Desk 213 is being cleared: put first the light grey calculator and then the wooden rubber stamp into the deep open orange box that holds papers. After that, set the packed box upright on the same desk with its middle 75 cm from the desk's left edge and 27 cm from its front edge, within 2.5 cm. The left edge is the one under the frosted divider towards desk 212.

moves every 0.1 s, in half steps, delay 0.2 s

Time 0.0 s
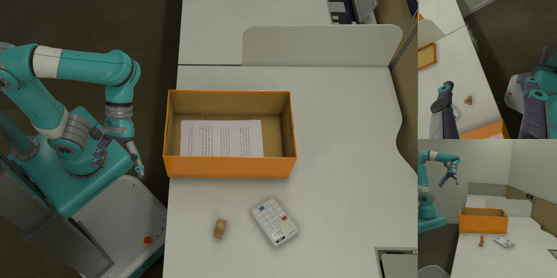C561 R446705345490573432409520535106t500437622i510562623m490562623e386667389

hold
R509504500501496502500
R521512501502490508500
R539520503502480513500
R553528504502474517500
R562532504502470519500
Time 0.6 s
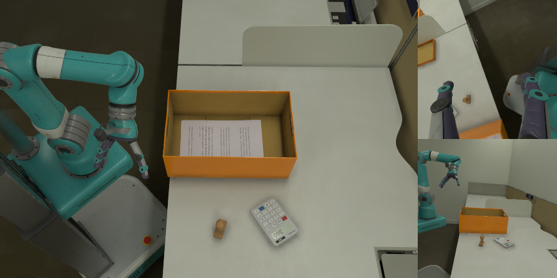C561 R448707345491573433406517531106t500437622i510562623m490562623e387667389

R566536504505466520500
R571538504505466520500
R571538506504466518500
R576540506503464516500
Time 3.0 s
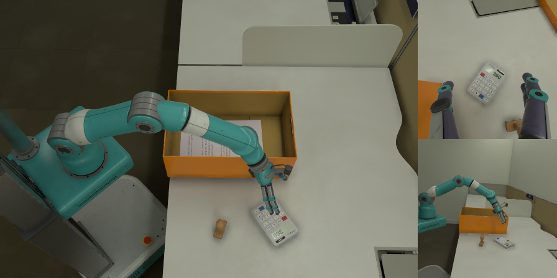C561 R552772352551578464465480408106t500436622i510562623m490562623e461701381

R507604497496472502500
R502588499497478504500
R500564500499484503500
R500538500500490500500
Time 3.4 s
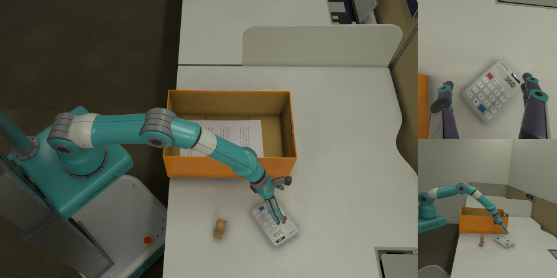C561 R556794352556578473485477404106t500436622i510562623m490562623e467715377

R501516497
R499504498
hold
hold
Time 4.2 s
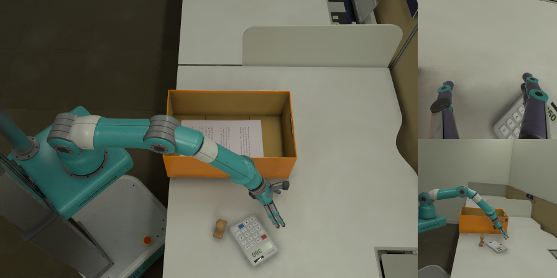C561 R556800352557579476491477403106t500436622i510562623m490562623e469720375

R488498488504518498500
R478496482506526499500
R472496478506534499500
R470494474508538498500
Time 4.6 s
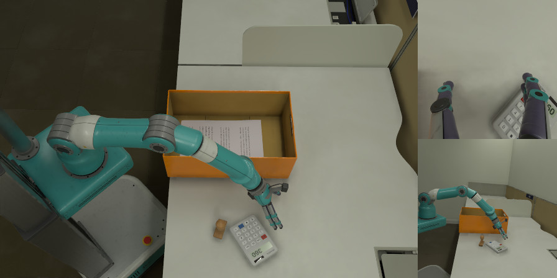C561 R554800350555579473483479404106t500436622i510562623m490562623e469719375

R470494474507538497500
R469494473508538498500
R471494472508538498500
R469496473508540498500
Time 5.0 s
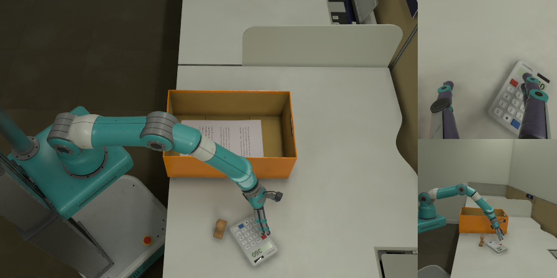C561 R548799345549579464458485411106t500436622i510562623m490562623e468716375

R469496473508540498500
R469494473508538498500
R472494474507538497500
R472494474505538497500
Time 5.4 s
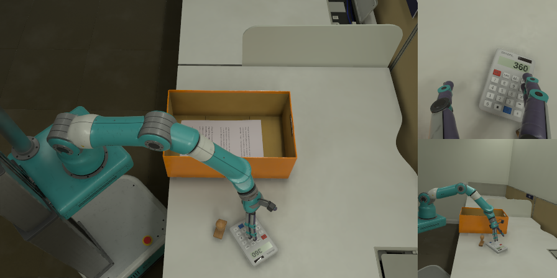C561 R541798339538582456434491425106t500436622i510562623m490562623e467714374

R473496475506534499500
R480496481506526499500
R485498487504518500500
R492498493502510499500
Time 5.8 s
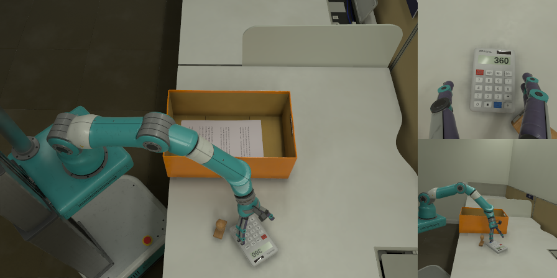C561 R535797333528583452417496444106t500436622i510562623m490562623e466713373

R496500497500504500500
R500500500
hold
R501504497
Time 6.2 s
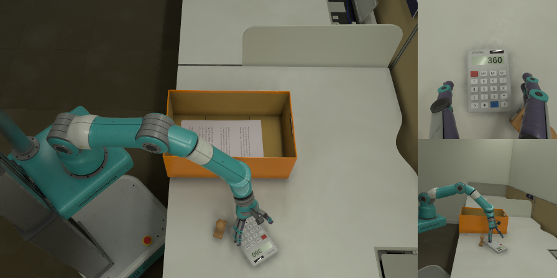C561 R533797332525584452414497449106t500436622i510562623m490562623e466713372

R501520488
R503538479
R507542477
R505540482
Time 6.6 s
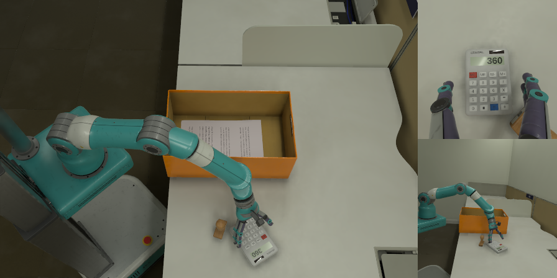C561 R534799330525584451414496449106t500436622i510562623m490562623e466714372

R504534489500502500500
R503530492
R503518496
hold
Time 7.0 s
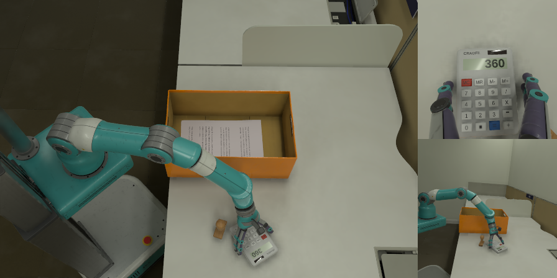C561 R535807327524584451414496450106t500436622i510562623m490562623e468722369

hold
Rt500504500i500496500m500496500
Rt500512500i500488500m500488500
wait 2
Rt500502502i500499501m500500501
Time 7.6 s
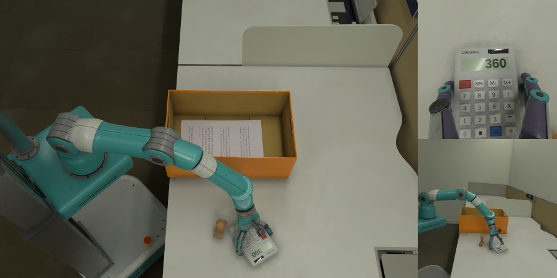C561 R535809327524584451414496450102t500441623i510557624m490558624e468724369

Rt500508504i500495503m500496503
Rt500514504i500490503m500491503
hold
Rt500514502i500488502m500488502
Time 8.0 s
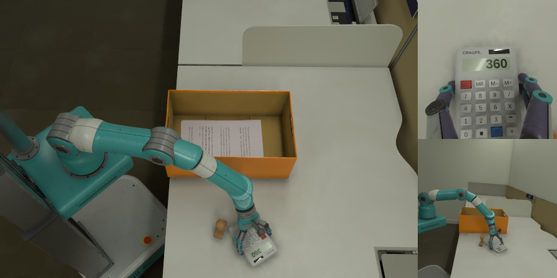C561 R535809327524584451414496450097t500444623i510555623m490555623e468724369

hold
Ri500488502
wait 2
R508480494500498500500
R515458490500496500500
R514432502500490500500
R509416523500484500500
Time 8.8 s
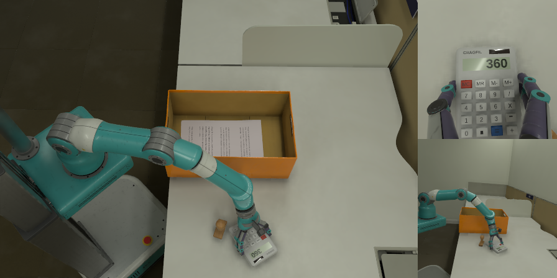C561 R535807326524584451414496450095t500445623i510555624m490555624e468724369

R506404539500478500500
R503400547500474500500
R500400551500474500500
R500402555500474500500
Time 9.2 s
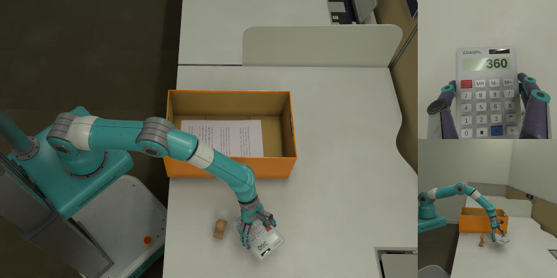C561 R538791330530584454420496441095t500445623i510555624m490555624e465712371

R500406564502472499500
R502414572503470501500
R500426584501470502500
R503440594500470500500
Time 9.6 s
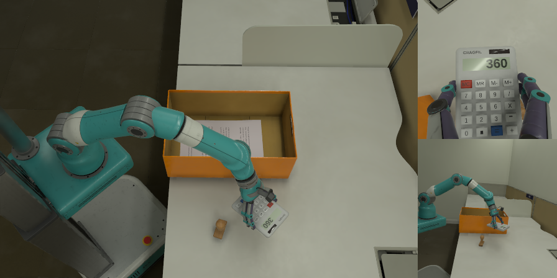C561 R538771342539583461433497426095t500445623i510555624m490555624e457697376

R503456603500470500500
R503470607501470502500
R503484612501472502500
R503492612500472500500
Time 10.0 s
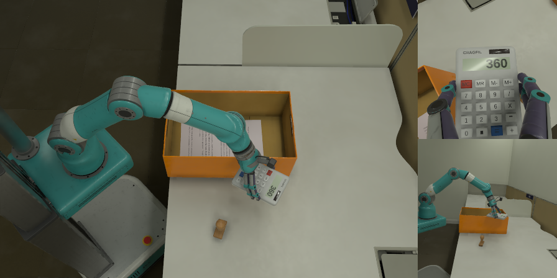C561 R538758361546583470450496413095t500445623i510555624m490554624e451688383

R503498612502474499500
R503500612503474501500
R503500612503474501500
R503500612500472500500
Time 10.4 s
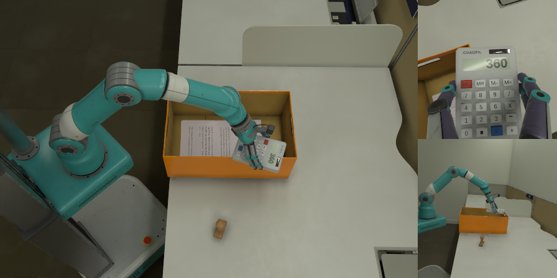C561 R539756384551584479468496405095t500445623i510555624m490554624e449686392

R503500607500474500500
R504500600502476499500
R502508574502480499500
R500512547500486500500
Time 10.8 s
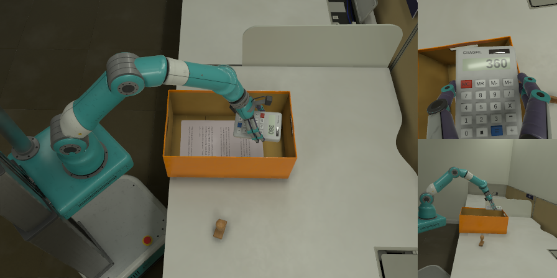C561 R540756408553584489486496401095t500445623i510555624m490554624e449687400

R499510521500492500500
hold
hold
hold
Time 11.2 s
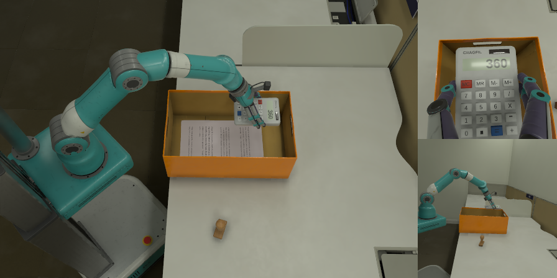C561 R540758419554584495497496400095t500445623i510555624m490554624e450689404

R502520499
R502542499
R501566502
R501582502
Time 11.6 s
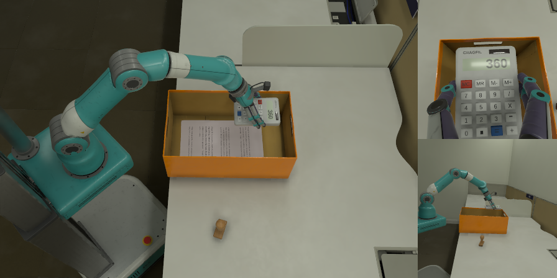C561 R540759419554584495497496400095t500445623i510555624m490554624e450689404

R501594502500498500500
R501596502
R500598500
R501594502
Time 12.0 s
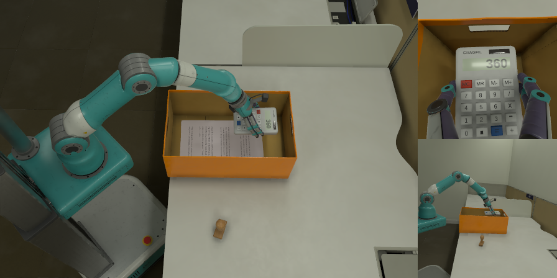C561 R540776419554584495498496400095t500445623i510555624m490554624e455695405

R501586502
R501572502
R500554500
R500538500
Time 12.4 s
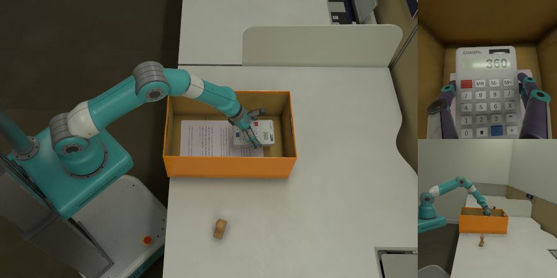C561 R541796420554584496498496400095t500445623i510555624m490554624e461706407

R500530500
R500526500
R500514500
hold
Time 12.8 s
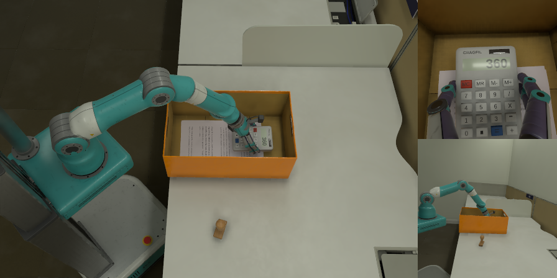C561 R541805420554584496498496400095t500445623i510555624m490554624e464712408

Rt500515502
hold
Rt500502502i500499501m500499501
Rt500499501i500503500m500503500
Rt500503502i500503500m500503500
Rt500503502i500504500m500504500
R500502500i500504499m500504499
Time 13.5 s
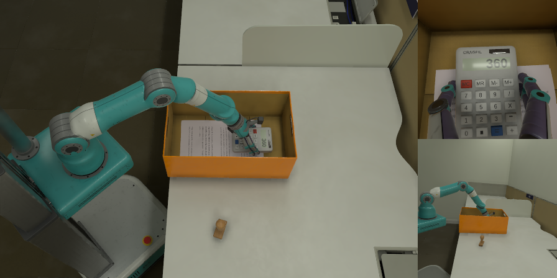C561 R541807420555584496498496400099t500443624i510556624m490556624e465713408

Rt500500501i500504499m500504499
Rt500496499i500505499m500504499
Rt500490496i500504499m500504499
Rt500488495i500504499m500504499
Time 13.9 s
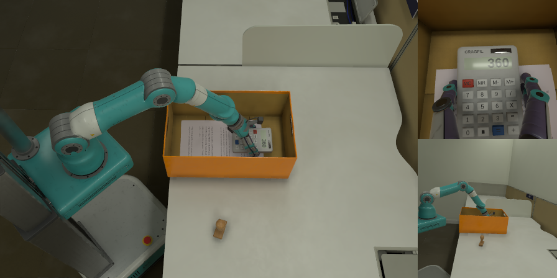C561 R540807420555584496498496400102t500444625i510561623m490561623e465713409

Rt500488494i500505498m500505498
R500500500
Rt500495497i500503498m500503498
hold
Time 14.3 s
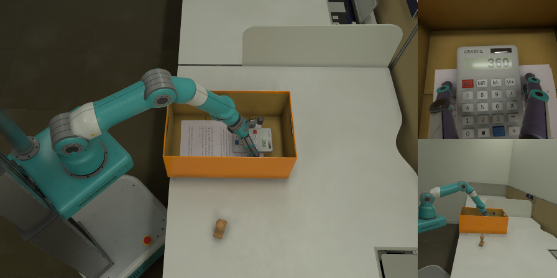C561 R541807420554584496498496400106t500433621i510567622m490567622e465714408

R500496500t500507503i500490503m500490503
R500476500t500520504i500482503m500482503
R500450500m500483502
R498422496t500514501i500487500m500487500
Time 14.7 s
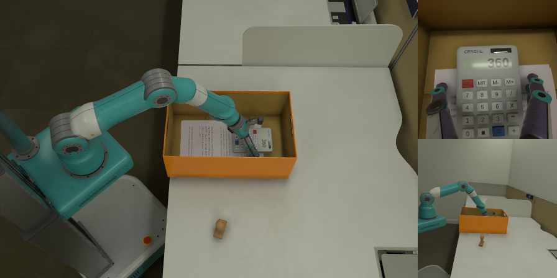C561 R540807420554584496498496400106t500430618i510567621m490567621e465713408

R497404495500498500500t500507500i500489500m500504500
R495396489501496502500t500505500i500489500
R491394482501494502500i500488500
R488394475502494499500t500503500i500496500
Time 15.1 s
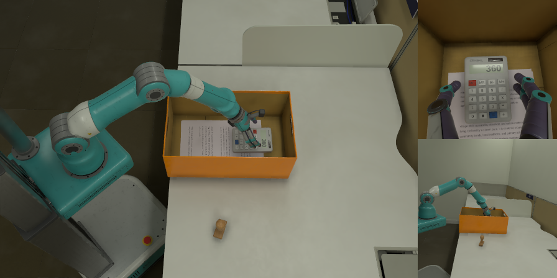C561 R540792419555584496499496400085t500450622i510548623m490551623e460703407

R484398463502494499500t500505500i500496500
R476416445500492500500t500507500i500497500
R467436427500492500500t500508500
R460462413500492500500t500507500
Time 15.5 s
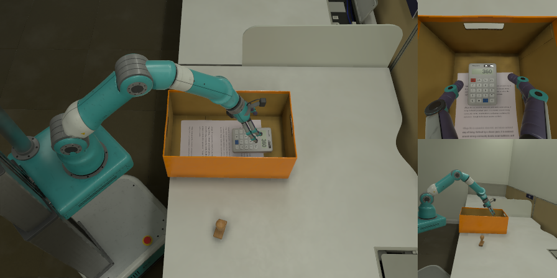C561 R538770414555583499503498400080t500454622i510539623m490558623e451690401

R456482404500492500500t500498501i500497500m500496501
R454496400500492500500t500495500i500499500m500497500
R454500400500492500500t500498500m500489500
R454500400500492500500m500490499
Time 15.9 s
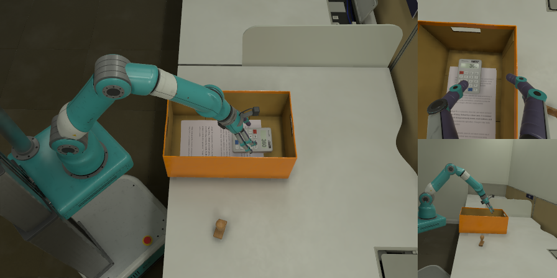C561 R530761397556583503509498400071t500461623i510536623m490557623e442680391

R454500400500492500500t500502500m500490500
R452506399500492500500t500502500m500489500
R452512401500492500500m500490500
R456524404500492500500t500502500m500496500
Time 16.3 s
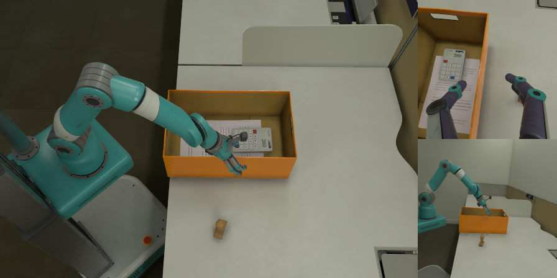C561 R520761376556583507514498401067t500459623i510535623m490546623e436676381

R458536407500492500500t500502500m500496500
R458552413500492500500t500503500
R461564419500492500500t500501500i500498500m500498500
R465570428500494500500t500507499i500494499m500494499
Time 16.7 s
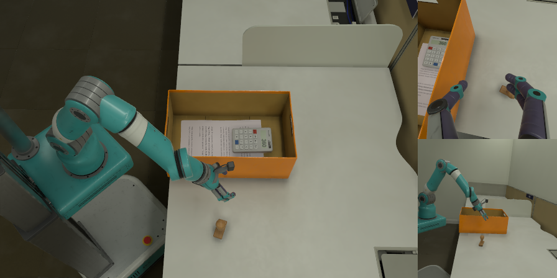C561 R511765356556582511519499402062t500461623i510535623m490538623e433677371

R471568434500494500500t500500499i500499500m500499500
R476554450t500501500i500502500
R484538466500496500500t500498500m500502500
R492520484
